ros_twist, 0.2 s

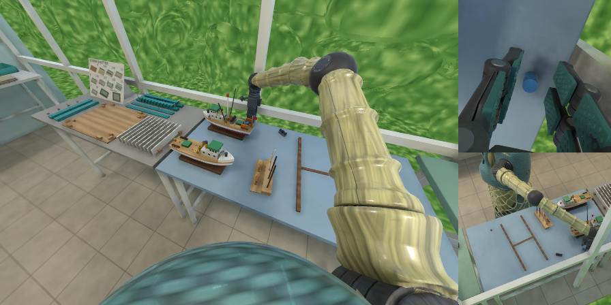R 989 -308 854, 0 0 -100, 84 -55 0, 35. Base. Camera 131 -14 1408, 70 -12 -71, -16 -99 0

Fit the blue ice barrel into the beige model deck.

twist: {linear: {x: -0.002, y: -0.003, z: -0.022}, angular: {x: 0.00, y: 0.00, z: 0.00}}
gripper: {position: 0.035}
cmd_vel: {linear: {x: 0.000, y: 0.000}, angular: {z: 0.00}}
